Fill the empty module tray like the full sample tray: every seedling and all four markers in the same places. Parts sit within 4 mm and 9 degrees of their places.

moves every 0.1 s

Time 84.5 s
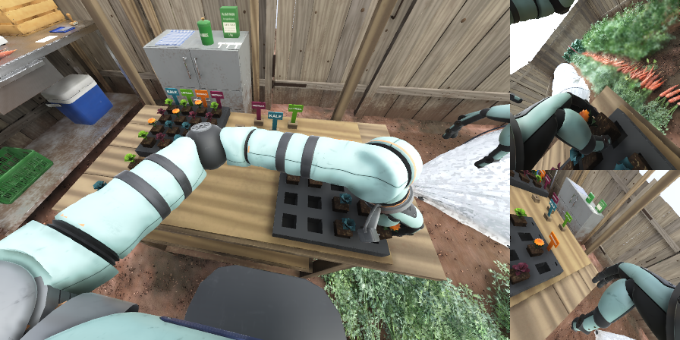C554 R603564311500600500492500600064t513501605i518577606m504578605e634540223 L564591280500600500402500519029t513481604i518440605m504439605e475560313 E510546

hold
L499499499
hold
L499502499
L499509499
L499514499
L499515498500500501500
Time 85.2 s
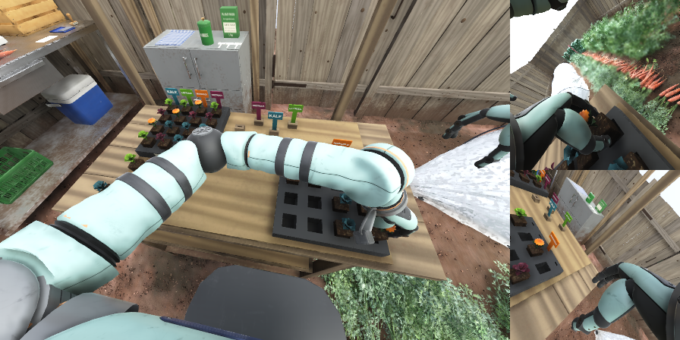C554 R603564311500600500492500600064t513501605i518577606m504578605e634540223 L564595280500600500402500519029t513481604i518440605m504439605e474563312 E510546

L499513499
L499509499
L499504499
hold
hold
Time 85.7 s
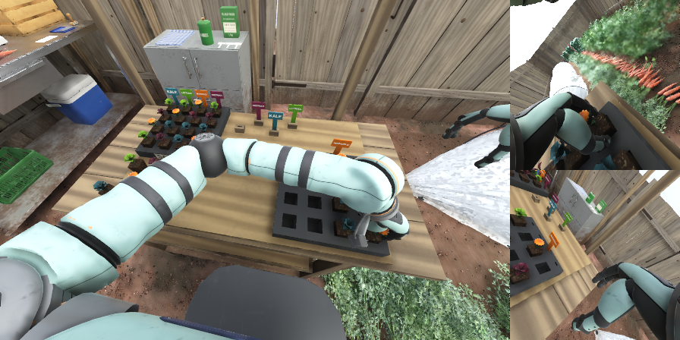C554 R603564311500600500492500600064t513501605i518577606m504578605e634540223 L565600280499600500402499519029t513482604i518440605m504439605e474566311 E510546

R489500506t500503500i500499500m500497500 L499499499t500493499i499506499m500502500
R477502514500501500500t500508500i500493500m500492500e499505526 L499500499t500498500i500502500m500501500e501501499
R466503523500503500500t500512500i500490500m500488500e497516543 L498499499t500501500i500499500m500499500e500505498
R459504529500503500500t500511500i500490500m500488500e492520555 L498498499i500498500m500498500
R455504531501503500500t500511500i500490500m500488500e486519558 L499496499t500501500i500498500m500498500
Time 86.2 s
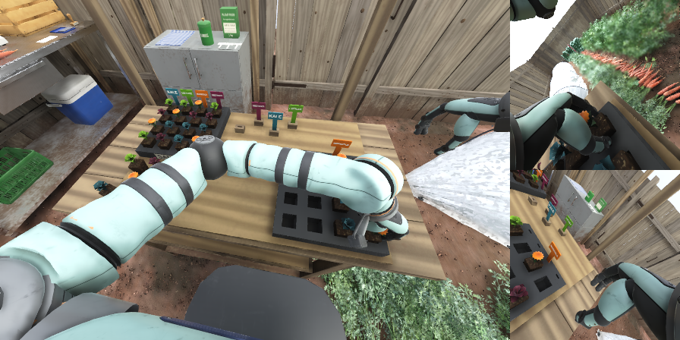C554 R590566321500600499495501600044t513511605i518568606m504567606e632545241 L565600280499600500402499519032t512484604i518439605m504438605e474567311 E510546

R454504531501504500500t500510500i500489500m500495500 L499493499t500502500i500498500m500497500
R454504530501504500500t500508500i500494500m500495500 L499482499t500506500i500493500m500494500
R455505530501504500500t500503500i500495500m500496500 L498469499t500511500i500488500m500489500
R455505530501505500500i500496499m500499499 L495458500500499499500t500513500i500486500m500488500
R455506530501505500500t500505499i499494499m500498499 L490454503499497499500m500491500
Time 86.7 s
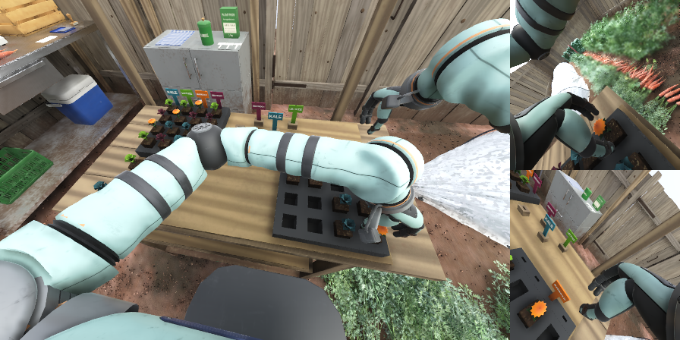C554 R569570337500600499502501600025t513521605i518558606m504558605e619550270 L564591280500600500402499519049t512491604i518429606m504429605e475559313 E510546

R455506530501505500500t500501500i500499500m500499500e462509541 L476461510500495500500
R455507530501505501500i500501500 L462472517500492500500
R455507531501504501500t500499500 L454481520500490500500
R455507531501504500500 L451486521500489501500e452492513
R456508530501505500500 L451488521500488501500
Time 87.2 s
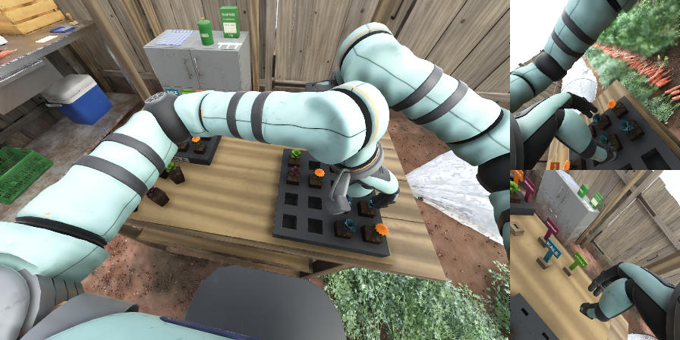C555 R542574356501600500512500599022t513522604i518556605m504557605e596551290 L545574289500600500400500503063t512498604i518422606m503423605e457548320 E510546

R456509530500504501500 L451490521500487501500
R457510529500504501500 L452491521499486500500
R459511528501504501500 L452492521500485500500
R465511524 L451493522500484501500e447494493
R474511517501501500500 L451494522500484501500e447495488
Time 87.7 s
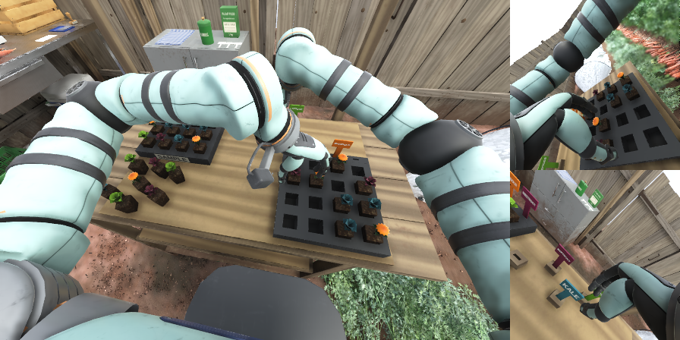C555 R521579371501600499518501598022t513522604i518556605m504557605e570551299 L522569300501600500402501479063t512498604i518422606m503423605e428543320 E510546

R487508509 L452495521500484501500e447495484
R497504503501501501500 L452495521500483501500
L453495521499483501500
L453495522499483501500
L452496522500483501500
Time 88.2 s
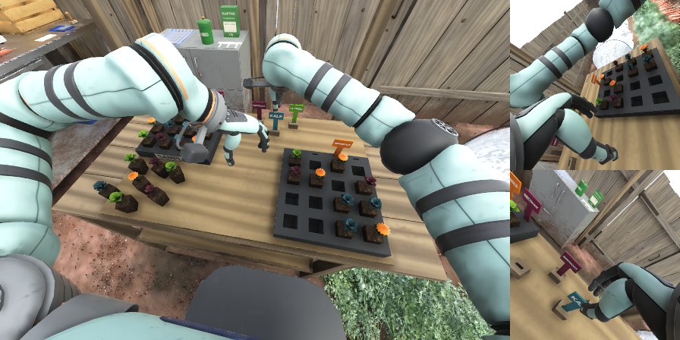C555 R516582375501600500520500598022t513522604i518556605m504557605e564551300 L492566314501600500415501447063t512498604i518422606m503423605e400538307 E510546

L452496522500484501500
L452496521500484501500
L452496521500484501500
L453496521500485501500
L453496521500486501500
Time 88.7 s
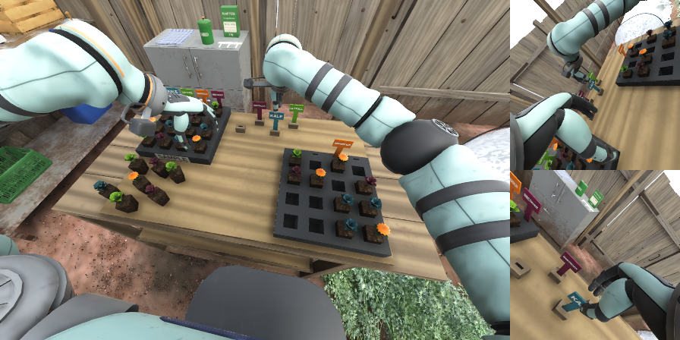C555 R516582375501600500520500598022t513522604i518556605m504557605e565551300 L466565327501600499435500424063t512498604i518422606m503423605e381532286 E510546

L453496521501487501500
L453496521501488501500
L453497521500489501500
L454497521500490501500
L462497517501493500500
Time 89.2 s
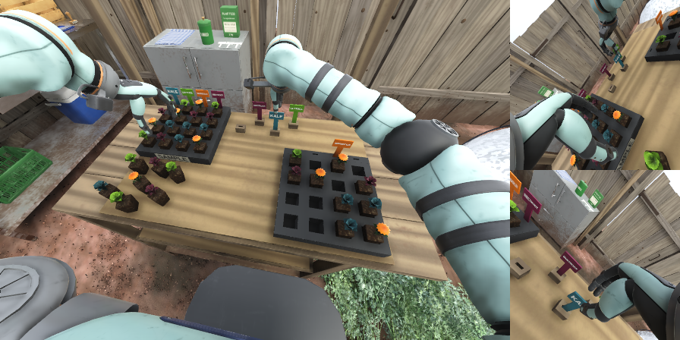C555 R516582375501600500520500598022t513522604i518556605m504557605e565551300 L439564339500600500453500412063t512498604i518422606m503423605e375523268 E510546

L473498511500495500500
L486498505
L497498501
L501498499501500501500
hold
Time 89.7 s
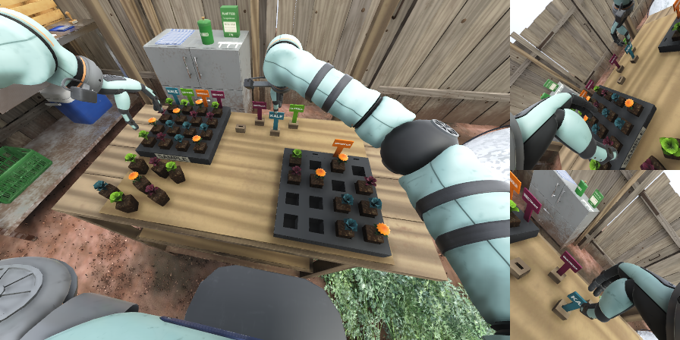C555 R516582375501600500520500598022t513522604i518556605m504557605e565551300 L432564343501600500457500410063t512498604i518422606m503423605e374521265 E510546

hold
hold
hold
L502498498
R502498498 L503498498
R503498498 L503499498
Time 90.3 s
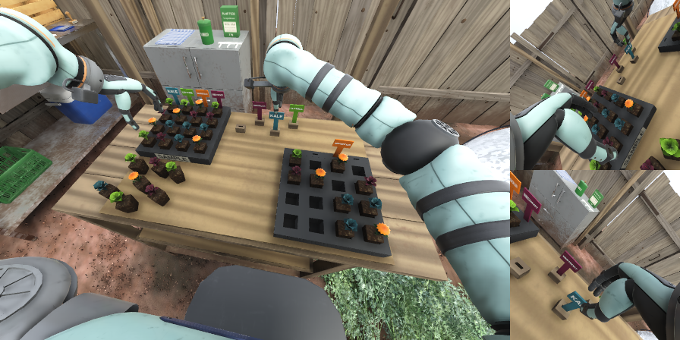C555 R517582375501600500520500598022t513522604i518556605m504557605e565551300 L432564343500600500457500410063t512498604i518422606m503423605e374521265 E510546

hold
hold
R500500498
R501504498500499500500t500503500i500498500m500497500
R501509498500498501500t500505499i500497499m500498499
